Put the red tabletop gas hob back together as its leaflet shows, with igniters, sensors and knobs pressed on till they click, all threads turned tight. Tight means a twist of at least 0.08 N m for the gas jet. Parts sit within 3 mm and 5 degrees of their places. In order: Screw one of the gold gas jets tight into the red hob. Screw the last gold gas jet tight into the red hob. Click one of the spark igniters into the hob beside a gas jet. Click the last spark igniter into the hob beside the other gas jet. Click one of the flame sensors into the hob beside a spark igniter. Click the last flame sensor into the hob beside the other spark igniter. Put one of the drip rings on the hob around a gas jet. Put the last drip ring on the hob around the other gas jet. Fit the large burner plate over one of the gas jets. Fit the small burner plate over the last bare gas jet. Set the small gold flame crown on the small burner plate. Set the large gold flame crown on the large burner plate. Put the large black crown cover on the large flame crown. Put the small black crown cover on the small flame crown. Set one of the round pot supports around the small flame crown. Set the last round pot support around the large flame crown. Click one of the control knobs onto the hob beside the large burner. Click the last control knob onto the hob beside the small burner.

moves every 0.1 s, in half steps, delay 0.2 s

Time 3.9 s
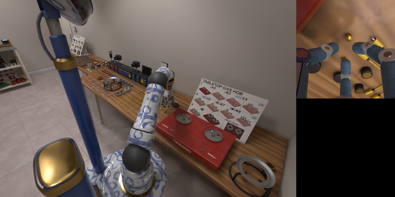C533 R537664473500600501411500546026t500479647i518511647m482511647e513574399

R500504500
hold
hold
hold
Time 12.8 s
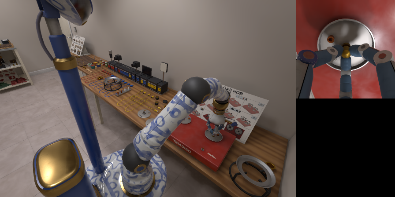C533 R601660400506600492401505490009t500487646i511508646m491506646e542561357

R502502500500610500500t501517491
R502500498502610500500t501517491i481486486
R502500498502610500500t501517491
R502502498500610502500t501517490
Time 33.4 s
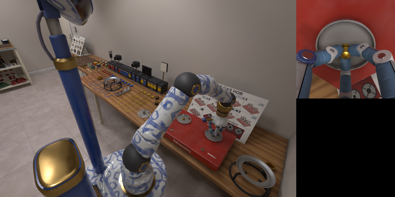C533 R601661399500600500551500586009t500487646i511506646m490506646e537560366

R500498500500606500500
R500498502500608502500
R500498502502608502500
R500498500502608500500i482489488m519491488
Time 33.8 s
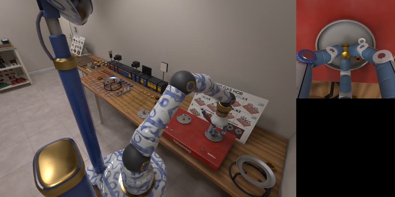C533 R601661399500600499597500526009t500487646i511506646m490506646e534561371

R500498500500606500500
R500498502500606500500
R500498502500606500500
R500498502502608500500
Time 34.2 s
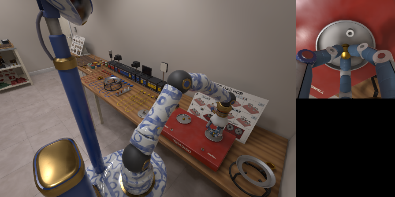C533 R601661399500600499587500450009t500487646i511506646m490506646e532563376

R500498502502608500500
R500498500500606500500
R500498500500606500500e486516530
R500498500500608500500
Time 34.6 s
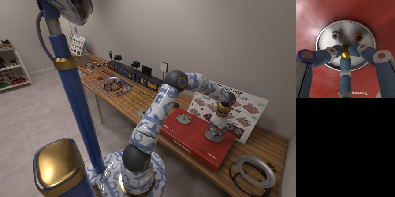C533 R601661399500600500526500404009t500487646i511506646m490506646e530564381

R500498500500608500500
R500498500500600500500i479492487m516486488
R502498500500564500500
Rt500511494i480497490m510484491
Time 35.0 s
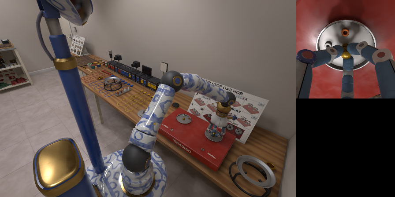C533 R601661399500600500451500413009t500488645i513503646m493510646e527568387

R502498498500504500500t500513493i477497488m511482489
Ri476497487m512481488
R500498500500504500500i476498487
R500498500500524500500t501514493m512480488
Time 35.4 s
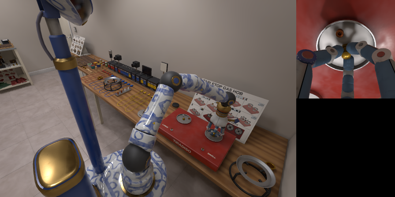C533 R601661399500600500435500424009t500488645i513502646m493510646e526569388

R500498500500546500500
R500498500500556500500t501514493i475499487m511479488
R500498500500554500500
R500498500500534500500t501514492i475501487m510477487
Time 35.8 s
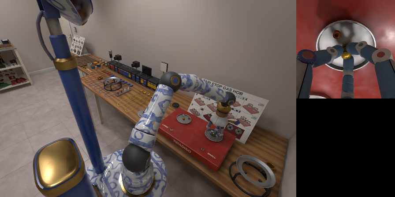C533 R601661399500600500424500435009t500488645i513502646m493510646e526570390

R500498500500514500500
Rt501514492i475502487m510476487
hold
Rt501511494i482498491m510482490
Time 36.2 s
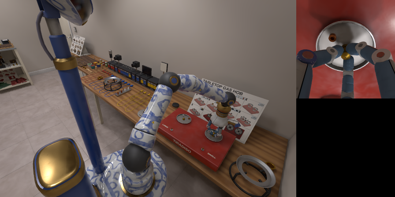C533 R601661399500600500410500457009t500488645i512503645m493510646e525571391

Rt500504499i494500498m503494498
Rt500499500i501500500m499500500
Rt500499500i501501500m498500500
Rt500498500i501501500m498500500
Rt500498499i501502499m498500499
Rt500495500i503504500m494502500
Ri503506500m493500500
R500500500i502505501m494499501
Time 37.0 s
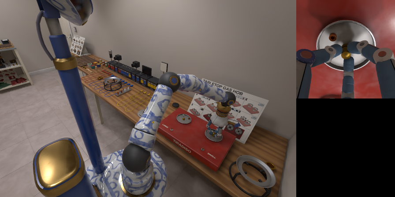C533 R601661399500600500410500457014t500485646i515503646m491512646e525571391

Rm496498501
hold
Ri500501500
hold
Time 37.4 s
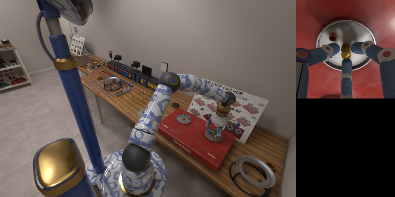C533 R601661399500600500410500457023t500481646i518509646m484511647e525571391

hold
R500480500t500498500i501501500m499500500
R498462500
R491454505500492500500
R486456512500480500500
R480470519500452500500
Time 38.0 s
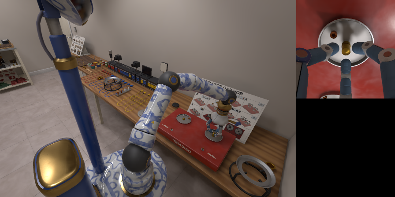C533 R601657400500600500410500457025t500479646i518510646m483510647e524570390

R479482521500426500500
R475492522500408500500e488482488
R473494524500402500500
R473496524498400500500
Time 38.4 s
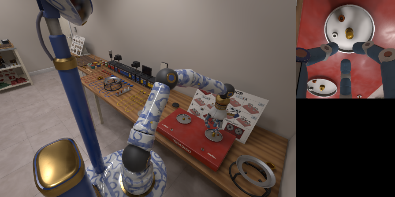C533 R598651403500600500428500431026t500479646i518511646m482510647e521565387

R475498522498400500500
R477500521500402500500
R477500521500402500500
R478500519500402500500
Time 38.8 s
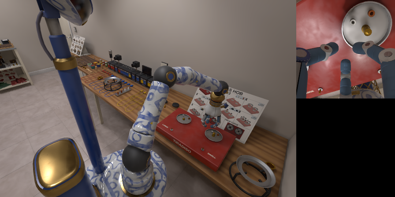C533 R592650408500600499492499400026t500479646i518511646m482510647e518561384

R480502519500400500500
R484502514500400500500
R484502514500400500500
R486504512498402500500
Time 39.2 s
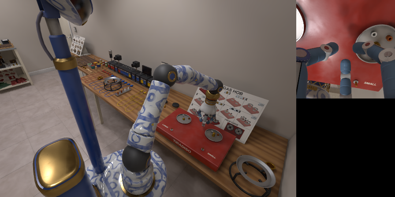C533 R587650412500600500560500420026t500479646i518511646m482510647e518558380

R488504512500406498500
R491506507500424500500
R493508505500448500500
R497506505500474500500
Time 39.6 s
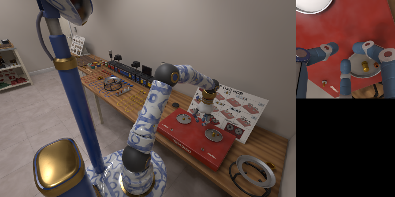C533 R584651415500600500598499478026t500479646i518511646m482510647e519556377

hold
hold
hold
B500502500
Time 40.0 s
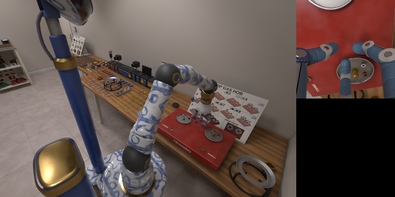C533 R583652416500600500600500503026t500479646i518511646m482510647e520556376

B502509500
B504518500
B505528500
B507537500
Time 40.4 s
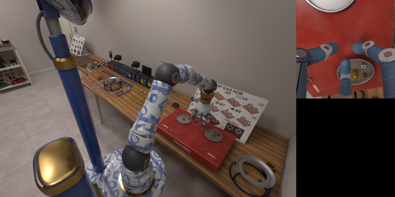C533 R583652416500600500600500502026t500479646i518511646m482510647e519556377

B508544499
R500500502 B510551499
B510556500
B511559500
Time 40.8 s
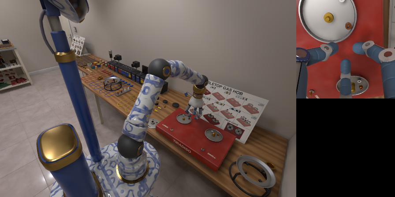C533 R575652432500600500600500502026t500479646i518511646m482510647e513556390

B511560499
B512559499
B511557500
B510553500
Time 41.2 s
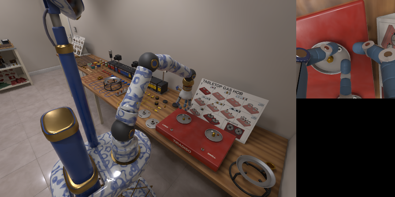C533 R564652455500600500600500502026t500479646i518511646m482510647e502556412

B509548499
B508541500
B506533500
B504523500
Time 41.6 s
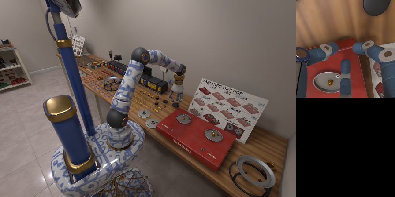C533 R554652474500600500600500502026t500479646i518511646m482510647e492556432

B502513500
hold
hold
hold
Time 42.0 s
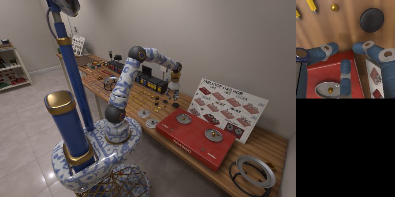C533 R550652482500600500600500502026t500479646i518511646m482510647e487556442

hold
R495506505500478500500
R491514509500454500500
R486520514500430500500
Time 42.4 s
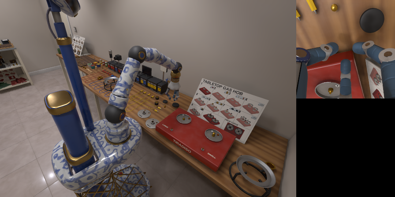C533 R550652482500600500600500503026t500479646i518511646m482510647e487556442

R482526519500414500500
R479530521500406498500
R475534524500404498500
R475534524498404500500
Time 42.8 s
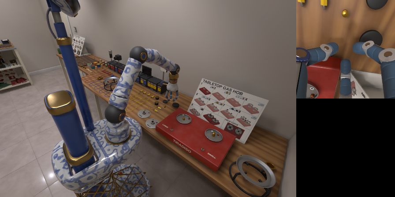C533 R547657485500600500584500554026t500479646i518511646m482510647e488556441

R479530523498408500500
R483524521500426500500
R486520514500448500500
R491512507500472500500
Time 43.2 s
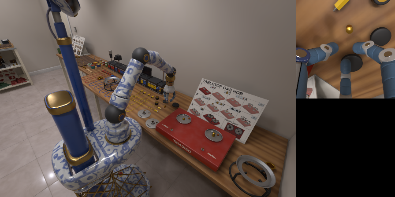C533 R543663489500600499538500592026t500479646i518511646m482510647e491558442

hold
hold
hold
R489504495
